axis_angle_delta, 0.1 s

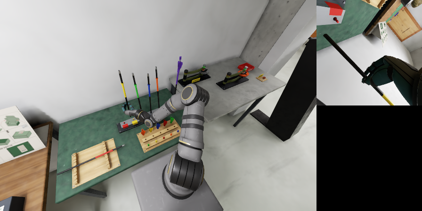R 568 85 224, 100 -10 0, 10 100 -1, 5, tips 13 31 105, 18 48 105, 3 48 104. Base. Camera 10 125 825, 59 -28 -76, -43 -90 0

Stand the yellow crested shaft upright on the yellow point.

position: -0.2 -1.2 -1.5; rotation: -0.06 -0.19 0.98 6.4; gripper: 0.0; thumb: 0.1 1.4 -0.4; index: 0.0 -0.6 -0.2; middle: 0.0 -0.6 -0.2
